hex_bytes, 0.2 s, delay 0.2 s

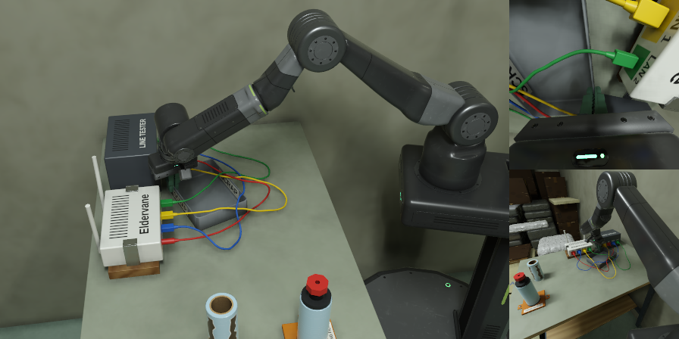R -211 898 1102, -12 97 21, -87 0 -50, 2. Base. Camera 939, 0 61 79, 100 0 0

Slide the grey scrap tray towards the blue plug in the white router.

8617F37E98317FC8D2F75800800800
